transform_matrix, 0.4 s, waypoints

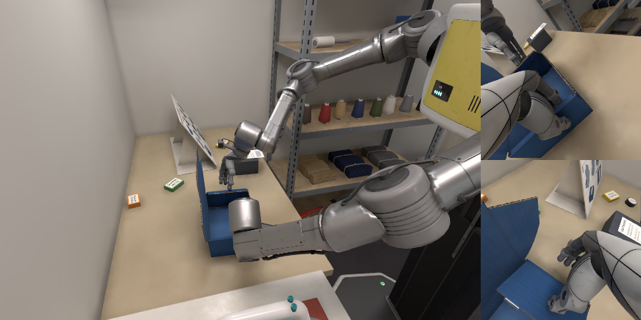R 696 -222 105, 18 36 -91, 24 -92 -32, 65, tips 12 11 133, 25 93 136, 7 93 135, -11 93 132. L 644 12 51, 7 0 -100, 6 100 1, 3, tips 17 -39 134, 25 -59 136, 5 -57 134, -11 -55 131. Base. Camera 691 599 700, -5 -86 -51, -100 6 0
right matrix: 0.954 0.237 0.182 0.696 0.160 -0.919 0.361 -0.222 0.253 -0.315 -0.915 0.105; gripper: 0.065; thumb: 0.012 0.011 0.133; index: 0.025 0.093 0.136; middle: 0.007 0.093 0.135; ring: -0.011 0.093 0.132
left matrix: -0.996 0.059 0.069 0.644 0.059 0.998 0.001 0.012 -0.069 0.005 -0.998 0.051; gripper: 0.003; thumb: 0.017 -0.039 0.134; index: 0.025 -0.059 0.136; middle: 0.005 -0.057 0.134; ring: -0.011 -0.055 0.131
base: 0.000 0.000 0.000

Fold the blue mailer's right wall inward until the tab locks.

right matrix: 0.954 0.236 0.182 0.695 0.159 -0.920 0.359 -0.198 0.252 -0.314 -0.915 0.083; gripper: 0.069; thumb: 0.012 0.009 0.134
left matrix: -0.996 0.060 0.067 0.643 0.060 0.998 0.000 0.012 -0.067 0.004 -0.998 0.044; gripper: 0.000; thumb: 0.022 -0.078 0.113; index: 0.020 -0.035 0.124; middle: 0.005 -0.049 0.130; ring: -0.011 -0.050 0.128
